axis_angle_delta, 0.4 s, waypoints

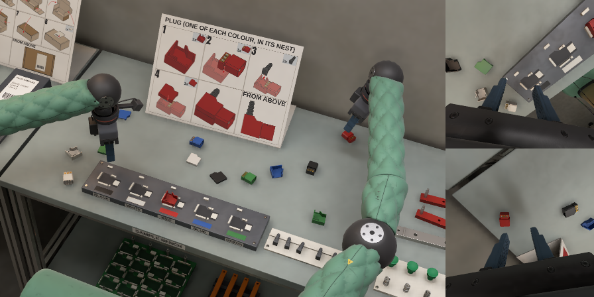R 1090 -283 105, 7 27 -96, -96 28 1, 40. L 732 296 103, 0 -1 -100, -84 -54 0, 49. Base. Camera -426 -402 1532, 65 21 -73, 36 -93 5

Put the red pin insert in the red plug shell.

right position: 4.2 0.9 -5.3; rotation: 0.10 -0.09 -0.99 15.6
left position: 1.8 10.4 -1.2; rotation: 0.01 0.00 1.00 18.1
base: 0.0 0.0 0.0
